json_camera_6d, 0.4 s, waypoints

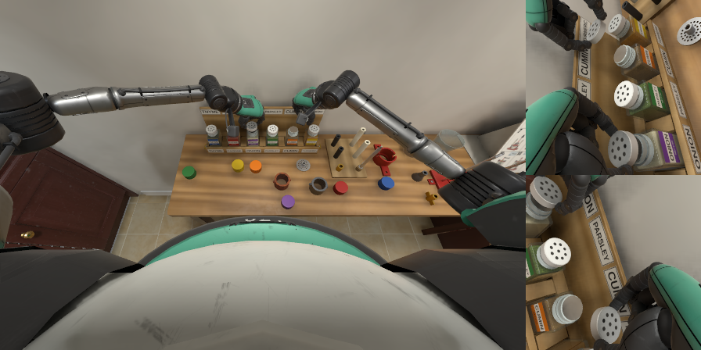R 143 -202 618, 21 29 93, -61 -71 36, 22, tips 15 21 124, 15 72 125, 6 45 65, -10 42 58, -21 41 53. L -40 -185 639, -10 20 98, -94 31 -16, 22, tips 15 -21 125, 15 -71 126, 6 -45 65, -10 -42 58, -22 -41 52. Base. Head 0 63. Camera 1434, 0 -44 -90
{"right": {"position": [0.143, -0.202, 0.618], "rotation": [-0.769, 0.639, -0.031, -0.605, -0.711, 0.358], "gripper": 0.022, "thumb": [0.015, 0.021, 0.124], "index": [0.015, 0.072, 0.125], "middle": [0.006, 0.045, 0.065], "ring": [-0.010, 0.042, 0.058], "little": [-0.021, 0.041, 0.053]}, "left": {"position": [-0.040, -0.185, 0.639], "rotation": [0.335, 0.930, -0.152, -0.937, 0.311, -0.160], "gripper": 0.022, "thumb": [0.015, -0.021, 0.125], "index": [0.015, -0.071, 0.126], "middle": [0.006, -0.045, 0.065], "ring": [-0.010, -0.042, 0.058], "little": [-0.022, -0.041, 0.052]}, "base": [0.000, 0.000, 0.000], "head": [-0.002, 1.100]}

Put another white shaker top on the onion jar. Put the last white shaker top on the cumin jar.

{"right": {"position": [0.114, -0.186, 0.642], "rotation": [-0.739, 0.671, -0.054, -0.646, -0.684, 0.339], "gripper": 0.007, "thumb": [0.016, 0.027, 0.123], "index": [0.015, 0.066, 0.124], "middle": [0.006, 0.045, 0.065], "ring": [-0.010, 0.042, 0.058], "little": [-0.021, 0.041, 0.053]}, "left": {"position": [-0.040, -0.184, 0.639], "rotation": [0.335, 0.930, -0.153, -0.937, 0.311, -0.161], "gripper": 0.007, "thumb": [0.015, -0.029, 0.123], "index": [0.016, -0.062, 0.125], "middle": [0.006, -0.045, 0.065], "ring": [-0.010, -0.042, 0.058], "little": [-0.021, -0.041, 0.052]}, "base": [0.000, 0.000, 0.000], "head": [-0.002, 1.099]}
